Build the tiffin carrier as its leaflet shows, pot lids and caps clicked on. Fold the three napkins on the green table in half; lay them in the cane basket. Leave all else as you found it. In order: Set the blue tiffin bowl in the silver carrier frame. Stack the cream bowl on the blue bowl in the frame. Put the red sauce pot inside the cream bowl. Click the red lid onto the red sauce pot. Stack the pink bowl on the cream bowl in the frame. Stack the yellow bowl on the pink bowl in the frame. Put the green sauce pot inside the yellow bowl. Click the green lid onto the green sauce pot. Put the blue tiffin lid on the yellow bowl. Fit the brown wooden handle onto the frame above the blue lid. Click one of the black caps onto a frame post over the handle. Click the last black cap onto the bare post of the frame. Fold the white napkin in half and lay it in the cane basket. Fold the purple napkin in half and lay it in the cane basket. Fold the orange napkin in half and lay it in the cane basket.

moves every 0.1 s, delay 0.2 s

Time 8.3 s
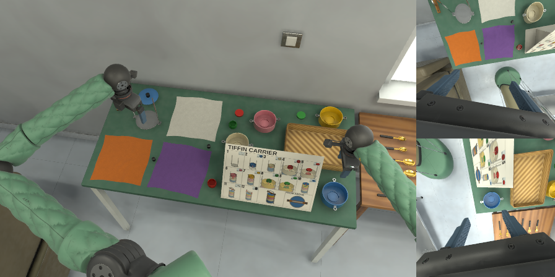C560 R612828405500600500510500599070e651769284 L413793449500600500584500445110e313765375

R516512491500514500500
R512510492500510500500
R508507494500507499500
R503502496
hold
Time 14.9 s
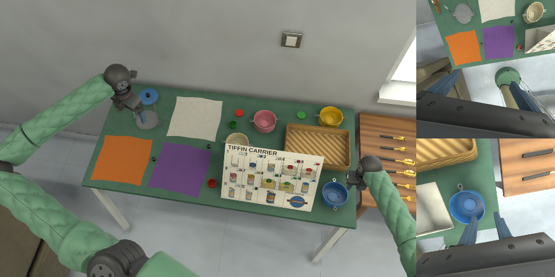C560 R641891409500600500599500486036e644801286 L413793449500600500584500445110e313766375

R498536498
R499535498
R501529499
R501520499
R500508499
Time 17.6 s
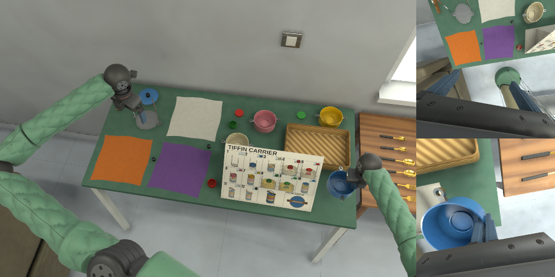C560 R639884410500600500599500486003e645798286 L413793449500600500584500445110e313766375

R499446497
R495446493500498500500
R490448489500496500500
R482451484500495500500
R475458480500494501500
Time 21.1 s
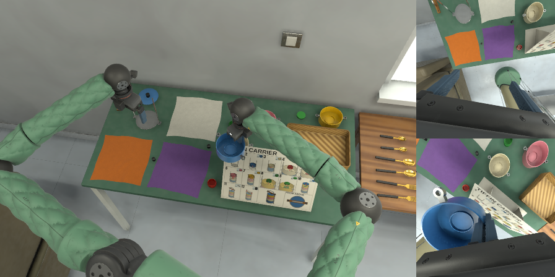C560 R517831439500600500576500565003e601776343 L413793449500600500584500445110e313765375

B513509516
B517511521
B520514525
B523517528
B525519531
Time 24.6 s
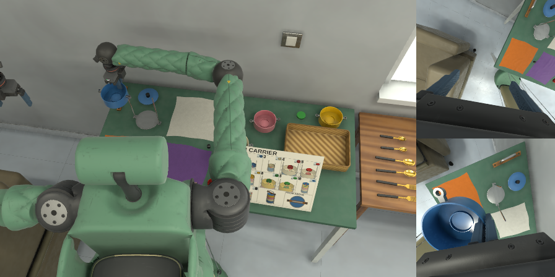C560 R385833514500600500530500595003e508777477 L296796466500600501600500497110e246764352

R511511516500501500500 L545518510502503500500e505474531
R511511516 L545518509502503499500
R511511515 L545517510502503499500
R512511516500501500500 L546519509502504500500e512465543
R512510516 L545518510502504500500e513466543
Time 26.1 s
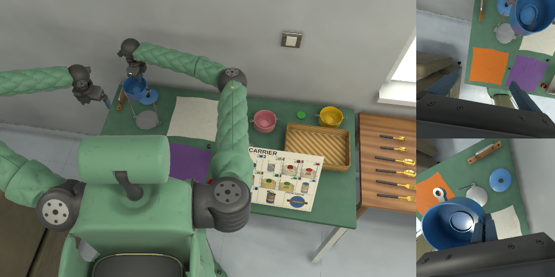C560 R401855541500600499534501594003e510786475 L366828487502600510597500477110e274717413

R500516498 L532514513502504499500e529506538
R500512498 L526510510e523506530
R501507498 L519507506502501500500e518507523
R501503498 L510502502501501500500
hold
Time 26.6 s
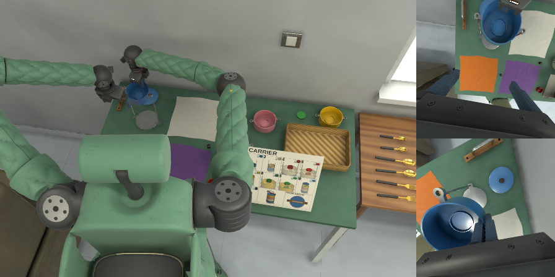C560 R402866541500600500534500594003e509791474 L384837495504599512596500471110e290715432

hold
hold
hold
hold
L502498499
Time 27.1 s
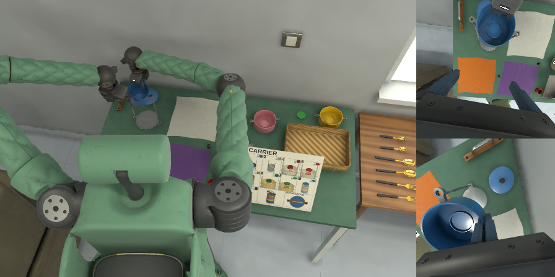C560 R402867541500600500534500594003e509792474 L386838496504599513595500470110e292715434

L502497498
hold
hold
hold
R502499498
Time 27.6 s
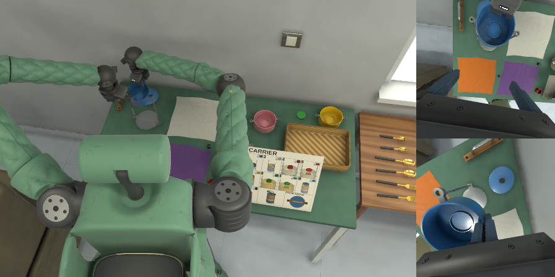C560 R402867541500600500534500594003e509792474 L387837496504599513595500470110e292715434

R502500498
R502500498
R502500498
hold
hold
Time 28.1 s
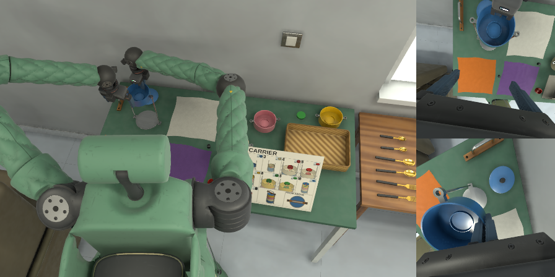C560 R402868541500600500534500594003e509792474 L386837496504599513595500470110e292715434

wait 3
R501497498
hold
hold
R501498499
hold
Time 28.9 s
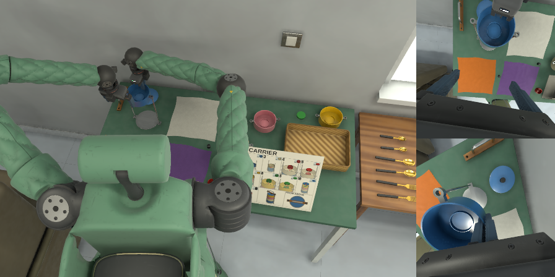C560 R402868540500600500534500594003e509793474 L386837496504599513595500470110e292715434

hold
R501499498
R501500498
R501502499
R501502499
R501502499
R501502499
R501503498
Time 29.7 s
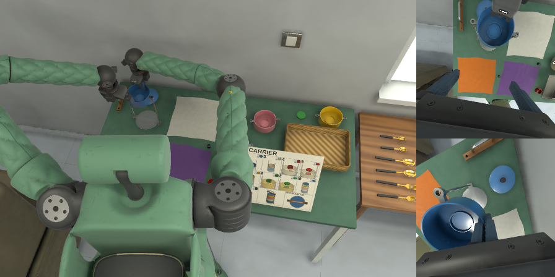C560 R402869540500600499534500594003e509793474 L386837496504599513595500470110e292715434

R501503498
R501502499
R501500499
hold
hold
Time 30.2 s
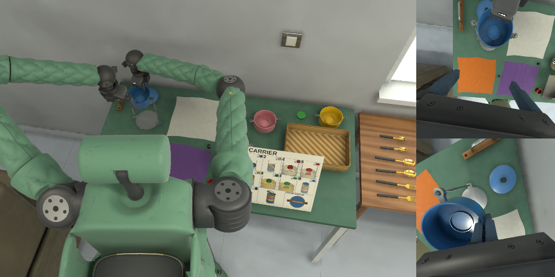C560 R402872541500600500534500594003e509795474 L386837496504599513595500470110e292715434

hold
R501504498
R501511498
R501519499
R501524499
R501528499
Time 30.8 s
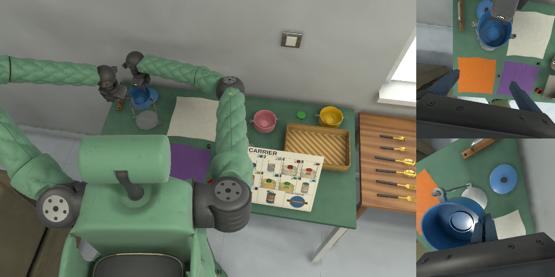C560 R402875540500600500534500594003e508796473 L386837496504599513595500470110e292715434

R501526499
R502527498
R502525498
R502520499
R501514498
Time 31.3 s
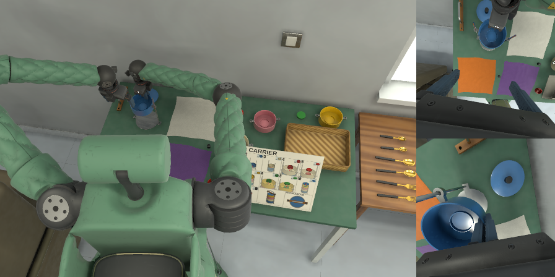C560 R402890540500600499534501594003e505803471 L386838496504599513595500470110e292715434

R500506499
hold
hold
hold
Re486497501
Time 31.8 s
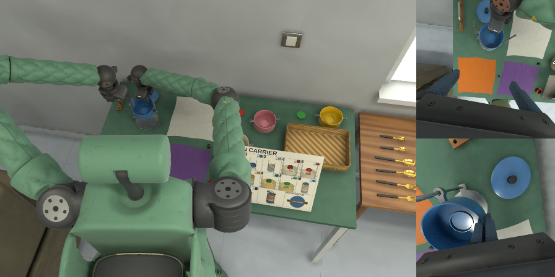C560 R402897541500600500534500594003e503807470 L386837496504599513595500470110e292715434

Re484484505
Re483476507
Re480471508
Re478472507
Re476475505
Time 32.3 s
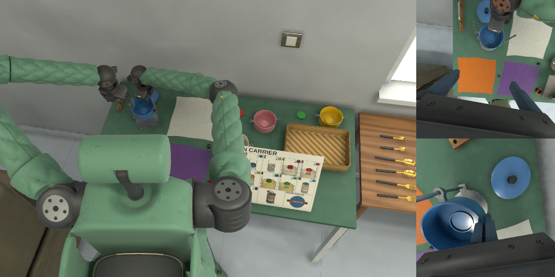C560 R402897540500600500534500594003e502800472 L386838496504599513595500470110e292715434

Re476478503
R501497499500499500500e473479502
Re473480500
Re472482499
Re471484498
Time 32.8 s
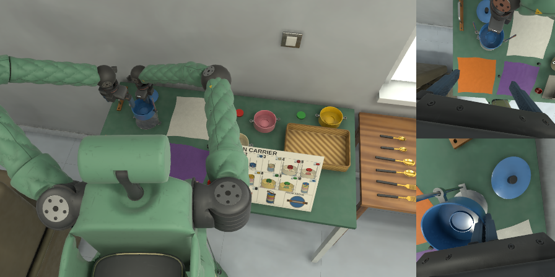C560 R402897540500600500533500594003e495782476 L386837496504599513595500470110e292715434

Re472488497
hold
hold
hold
hold
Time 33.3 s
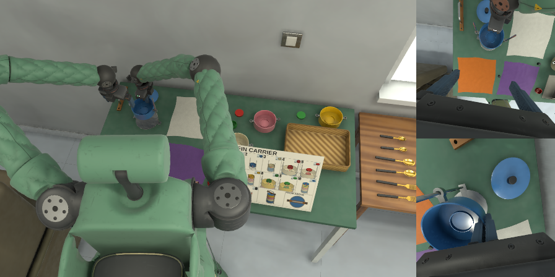C560 R402897541500600500533500594003e485768476 L386837496504599513595500470110e292715434

hold
R501502498
R501507498e494527498
R501514498e496537497
R501518499e498542495
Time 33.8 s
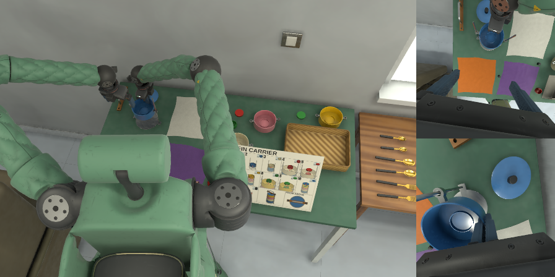C560 R402898540500600500533500594003e485769476 L386837496504599513595500470110e292715434

R502519499e495543495
R502519499e494538493
R502515499e491534494
R501510498e491528494
Re492521495
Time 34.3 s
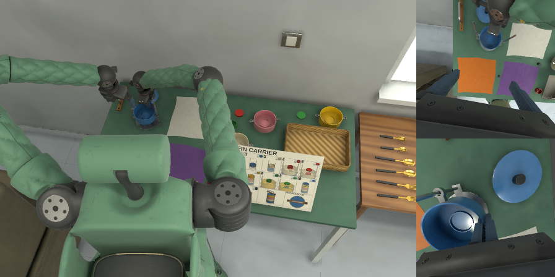C560 R402909541500600499533501594003e487782475 L386838496504599513595500470110e292715434

R501499499
hold
hold
R501499499
R501501499
R501504498
